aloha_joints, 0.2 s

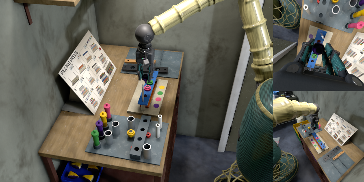R joints 158 18 29 102 -27 -68 -56, 676 -120 232, -1 1 -100, 100 0 -1, 35. Torso joints 475. Camera 405 997 1140, 21 -72 -66, -97 -25 -3
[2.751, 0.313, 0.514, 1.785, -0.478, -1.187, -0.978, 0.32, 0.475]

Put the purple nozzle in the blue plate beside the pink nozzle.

[2.714, 0.327, 0.489, 1.827, -0.523, -1.115, -0.969, 0.27, 0.474]
